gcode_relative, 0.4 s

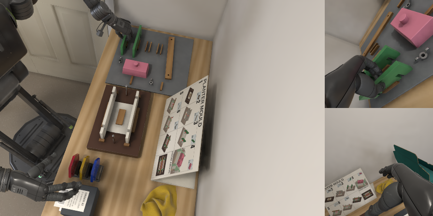R 532 -195 385, 30 82 -48, 94 -33 3, 96, tips 15 -12 123, 21 106 124, 4 106 125, -13 107 122, -28 104 102. L 245 581 72, -9 27 -96, -95 -30 0, 9, tips 15 -35 124, 23 -59 125, 6 -58 125, -10 -40 65, -21 -39 58. Base. Camera 807 -282 1151, -15 47 -87, 88 46 10

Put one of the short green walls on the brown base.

T2 G91 G1 X-0.6 Y-0.2 Z2.8 A0.0 B0.0 C0.0 S0.0
T2 M100 (thumb) 0.0 -2.1 -0.6
T2 M100 (index) -0.6 2.1 -0.5
T2 M100 (middle) 0.4 2.3 -1.3
T2 M100 (ring) 0.0 0.0 -2.4
T2 M100 (little) 0.5 0.7 -1.3
